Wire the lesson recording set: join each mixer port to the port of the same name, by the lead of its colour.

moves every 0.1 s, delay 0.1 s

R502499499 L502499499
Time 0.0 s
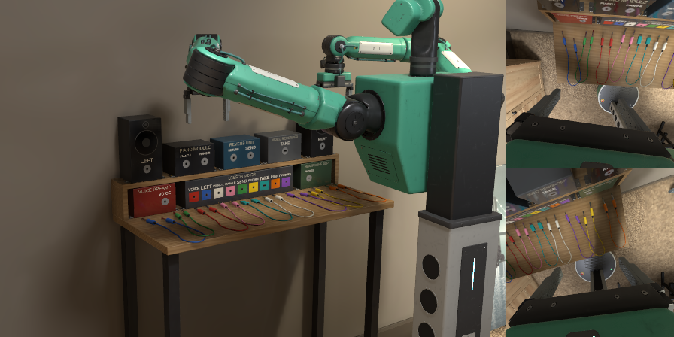C513 R567581813500600500589500546110e657533838 L466580739499600500589500546110e475534646

B498503501
B492512505
B484524510
B477535515
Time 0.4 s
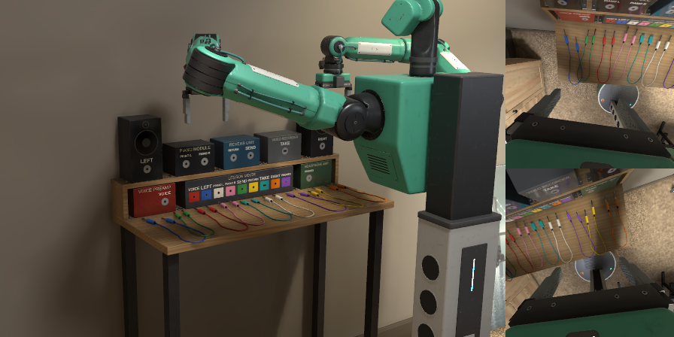C513 R565582810500600500588501547110e655533836 L465579735499600500588501547110e474535643

L497500493 B471543519
B467548521
B467549521
R502500502 B468547520
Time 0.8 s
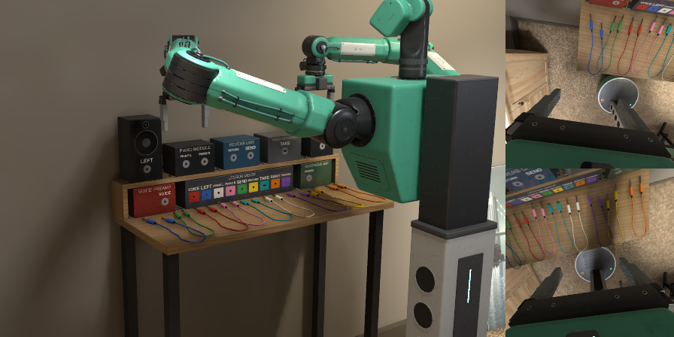C513 R547581784500600500585500552110e638533819 L451580703500600500585500552110e467535616

B471542518
B476535515
B483525511
B491513506
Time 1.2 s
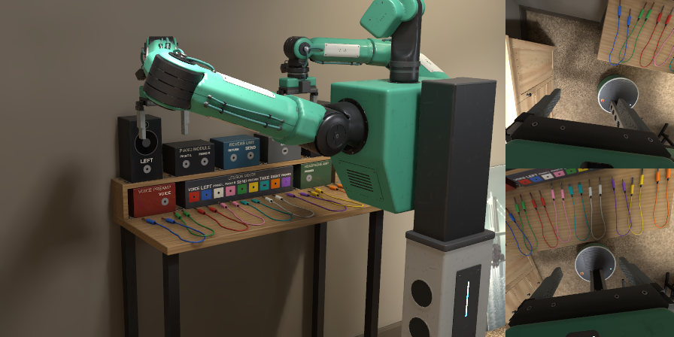C513 R533581761500600501583500556110e621533799 L441580676500600500582500557110e461534588

hold
hold
hold
hold
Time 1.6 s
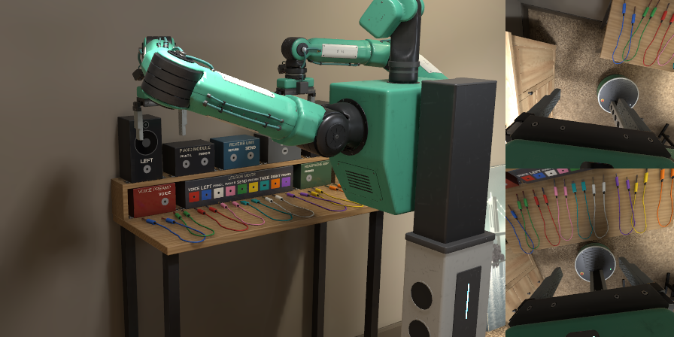C513 R532581761500600500582500557110e618533796 L441579674499600500582501557110e461533583

hold
hold
hold
hold
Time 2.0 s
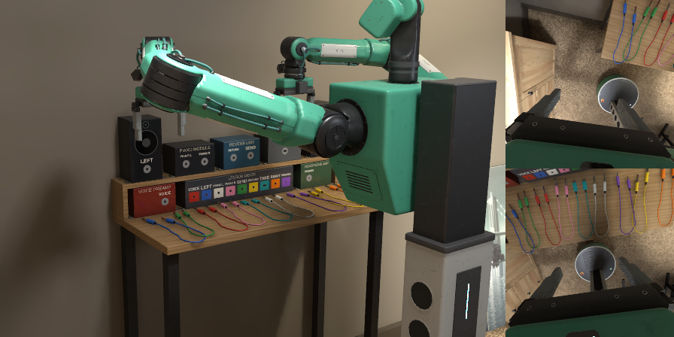C513 R531581759500600500582500557110e617533796 L440580673500600500582500557110e460535582

hold
hold
hold
hold
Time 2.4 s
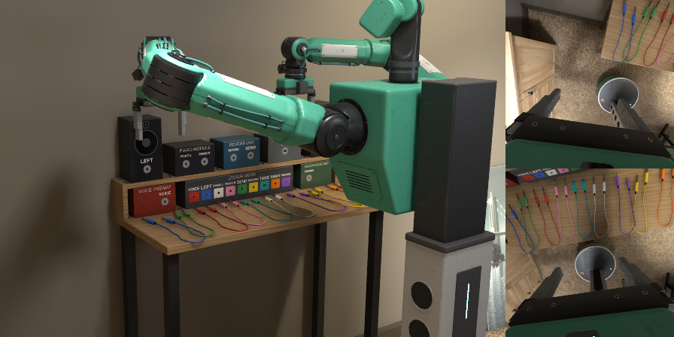C513 R532581759500600500582500557110e618533796 L441580673499600500582500557110e460534582

L502500498
L502502498501499501500e501502497
L502503497502499501500e501504496
L502503496502499501500e501506495
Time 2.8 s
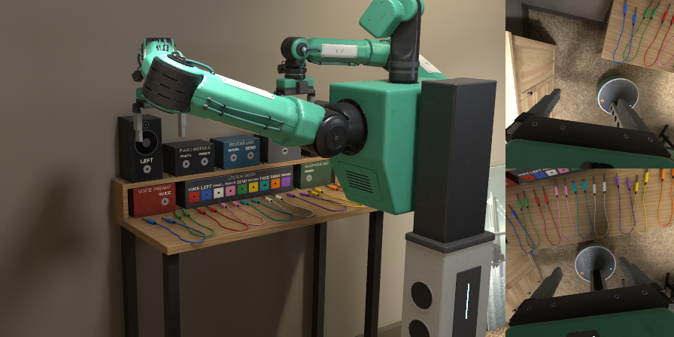C513 R531581759500600500582500557110e618533796 L441581673499600501582500558110e461535581

L502504496503499501500e501508495
L503506497503500501500e501510494
L504507498503500501500e501510493
L505508499504500501500e500513494
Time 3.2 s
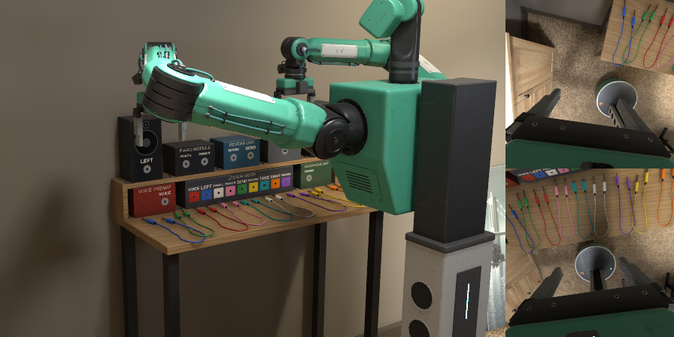C513 R531581759500600500582500557110e618533796 L441583671498600505581499558110e461539578

L506508500504500501500e499516494
L507509501504500501500e499518494
L508510504505501501500e498519496
L510510507505502502500e496522498
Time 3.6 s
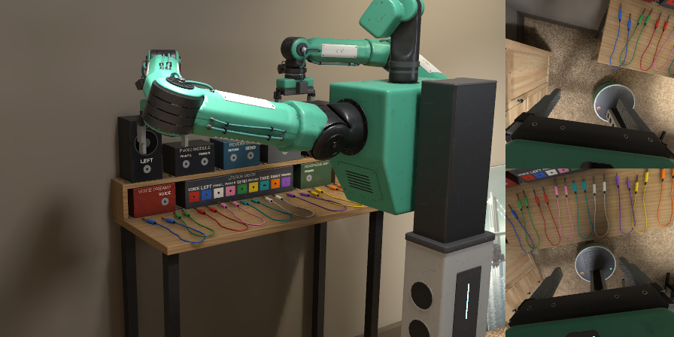C513 R531581759500600500582500557110e618533796 L443588672496599512581496558110e462546575

L511509508505502502500e495521502
L512508511505503502500e494522502
L514507513505504502500e493520505
L515506515506504502500e492522507
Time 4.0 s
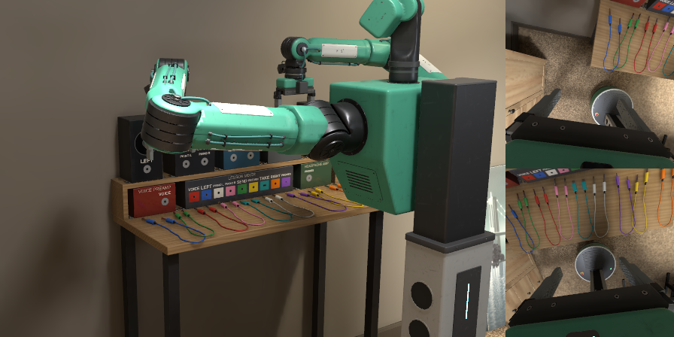C513 R531581759500600500582500557110e618533796 L448592676494598520584494554110e460554574

L515505517506505502500e492519508
L517504518505506503500e490516510
L518503518505505503500e490513512
L518500519506505503500e491511512
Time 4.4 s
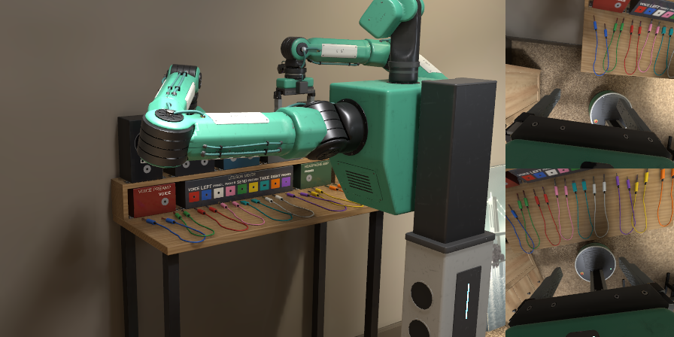C513 R531581759500600500582500557110e618533796 L454595684493596529588493547110e457562577

L518499518505506503500
L518498517504507504500
Re499501499 L518497516504506504500e492505513
L517497515504506504500
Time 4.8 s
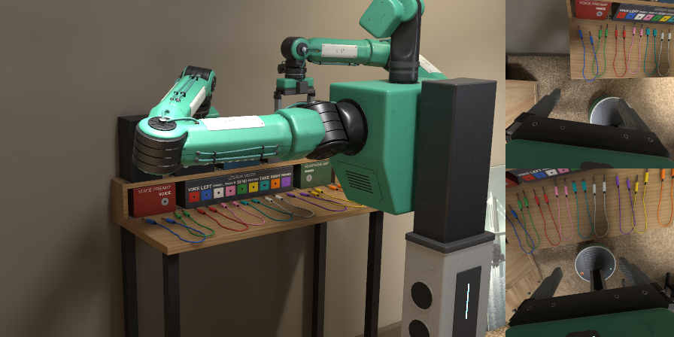C513 R531581759500600500582500557110e618533796 L461595692491593536592494538110e454566583

L519496515505506504500
L517496513504505504500
Re499501500 L514497510503505503500e495499510
L512496508502504503500e497497508
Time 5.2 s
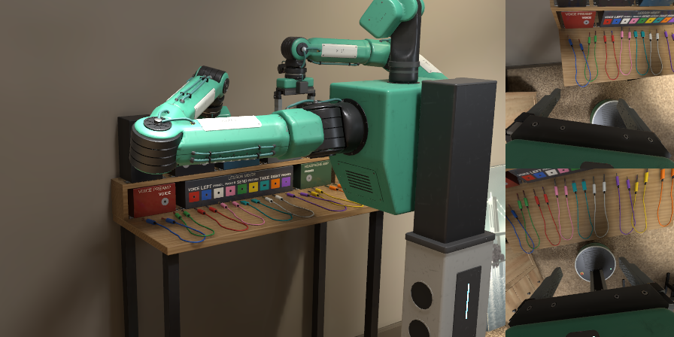C513 R532581759500600500582500557110e617533796 L468594698489590542595497530110e451567588

L510496506502503502500e497498508
L509498505501503502500e498500507
L507498504501502502500e497500505
L504497502501501501500e499500503
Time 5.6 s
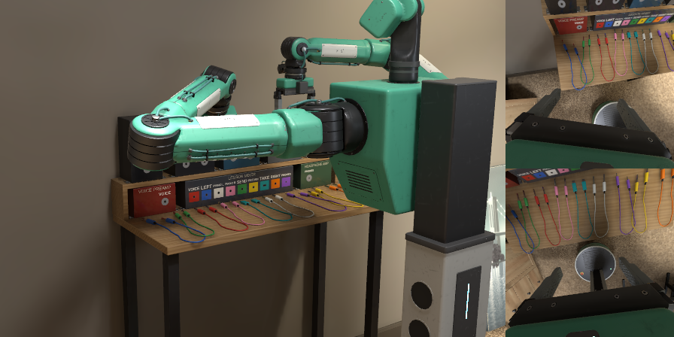C513 R531581759500600500582500557110e617533796 L472593701488589545597500526110e449566591

Le499500501
L502499500
hold
hold
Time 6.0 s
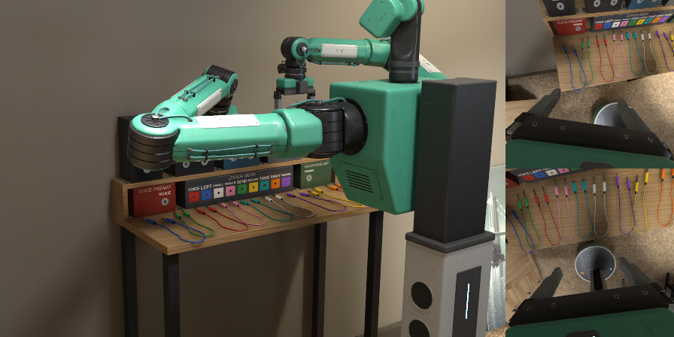C513 R531581759500600500582500557110e617533796 L472593701488588545597500525110e449566591

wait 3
L503498499
hold
L502498499
hold
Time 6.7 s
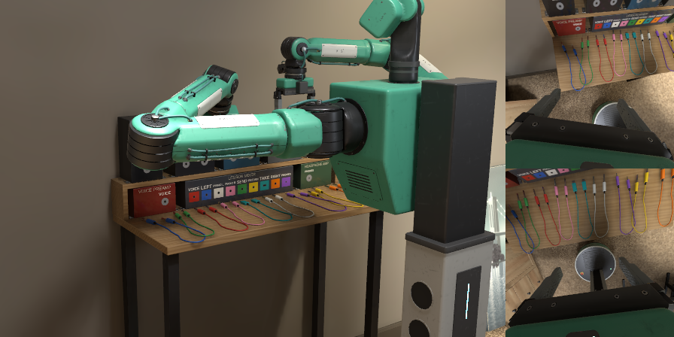C513 R531581759500600500582500557110e617533796 L473592701488588545597500525110e449566592

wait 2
R502499499499500501500
R501499496497502501500
R501500492494504502500e503503502
R501500488490505504500e507504503
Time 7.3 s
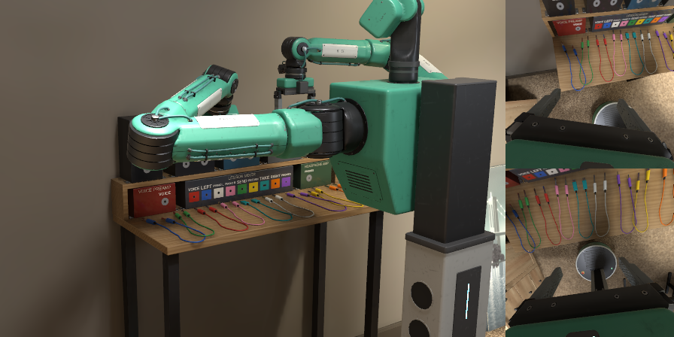C513 R531581759499600498583502556110e618534796 L473592701488588545597500525110e449566591

R501498484487507505500e510507505
R500496480484509506500e512509506
R499493478480511507500e515509506
R498488476476514507500e518511507
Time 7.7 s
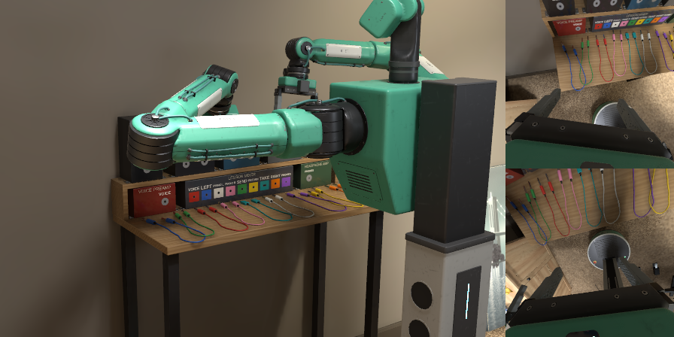C513 R531581752491598480588517545110e622536798 L473592701488588545597500525110e449566591

R498482475473517506500e520512507
R497476476470519505500e522513507
R496469478467521505500e525515507
R496462484464523504500e528518507
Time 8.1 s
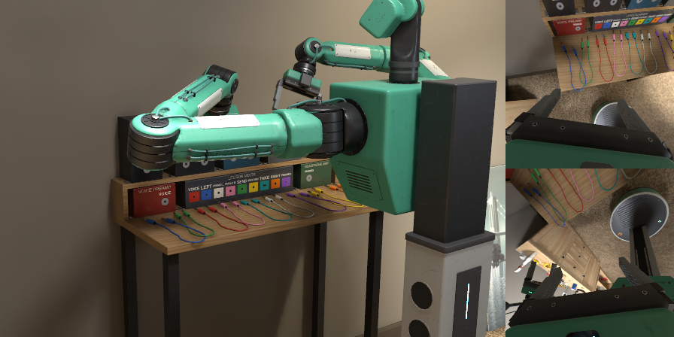C513 R529573742473581448592537511110e631540801 L473592701488588545597500525110e449566591

R496456492461525502500e530519506
R495451501458526500500e530517504
R495448512455527499500e533518503
R497448525453528497500e536521502
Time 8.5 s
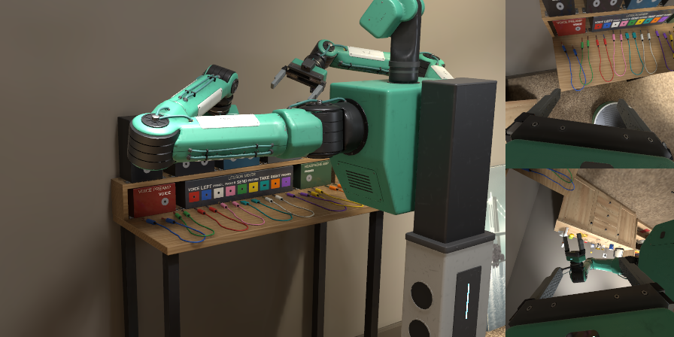C513 R526555738447542427585530456110e645546803 L473592701488588545597500525110e449566591

R500451539451528495500e537521500
R503458552449528494500e536518497
R507468562448528493500
R512479570446528492500
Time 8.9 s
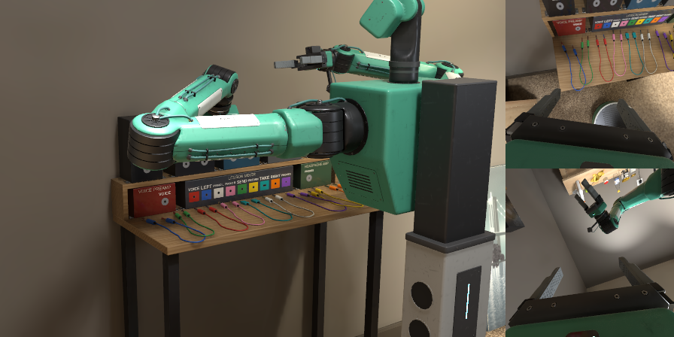C513 R526534754418496442557476421110e661554803 L473592701488588545597500525110e449566591

R518493574446528492500
R524508575447527491500
R531521573447526491500e536511487
R538530563446525492500e534513486 Le499499501
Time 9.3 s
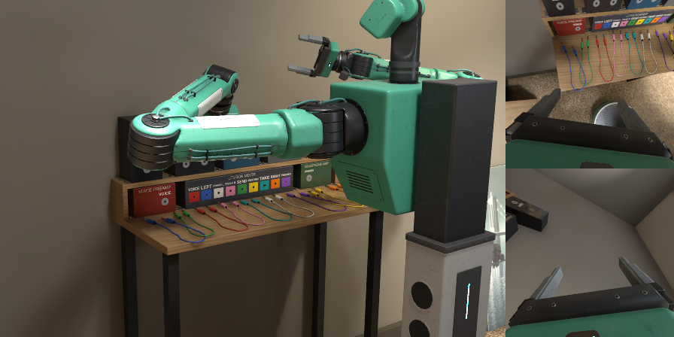C513 R533531786402481493520414453110e678560799 L473592701488588545597500525110e449566591

R544537550443524493500
R549542536443524494500
R551549525445524494500
R551551513450523494500
